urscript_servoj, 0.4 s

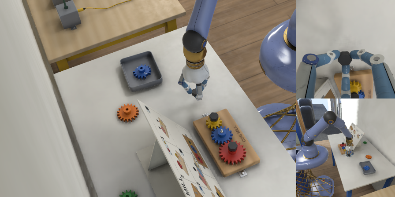R joints 23 43 39 116 -45 37 -105, 471 60 51, 1 0 -100, -88 48 -1, 24, tips 0 -22 146, 17 10 145, -17 10 145. Torso joints 536. Base. Camera 671 1060 1300, -2 -63 -78, -98 17 -11
servoj([0.4039, 0.7444, 0.6761, 2.0222, -0.7853, 0.6409, -1.8405])
rq_move(212)
set_thumb([0.000, -0.022, 0.146])
set_index([0.017, 0.010, 0.145])
set_middle([-0.017, 0.010, 0.145])
set_torso([0.536])
set_base([0.000, 0.000, 0.0000])

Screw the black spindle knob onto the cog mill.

servoj([0.4094, 0.7137, 0.9250, 2.0113, -0.8035, 0.8201, -2.3154])
rq_move(239)
set_thumb([0.000, -0.008, 0.139])
set_index([0.000, 0.000, 0.135])
set_middle([0.001, -0.001, 0.135])
